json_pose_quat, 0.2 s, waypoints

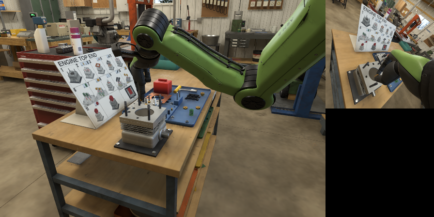R 470 -403 1022, -2 -7 -100, 54 -84 5, 0, tips 16 35 125, 17 54 125, 7 45 64, -10 42 57. Base. Camera 267 152 1240, 22 -88 -42, -97 -23 -1
{"arm": {"position": [0.470, -0.403, 1.022], "rotation": [0.033, 0.959, 0.280, -0.019], "gripper": 0.000, "thumb": [0.016, 0.035, 0.125], "index": [0.017, 0.054, 0.125], "middle": [0.007, 0.045, 0.064], "ring": [-0.010, 0.042, 0.057]}, "base": [0.000, 0.000, 0.000]}

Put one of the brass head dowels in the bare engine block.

{"arm": {"position": [0.475, -0.407, 1.000], "rotation": [0.033, 0.954, 0.297, -0.018], "thumb": [0.016, 0.042, 0.123], "index": [0.018, 0.048, 0.123], "ring": [-0.010, 0.043, 0.058]}}
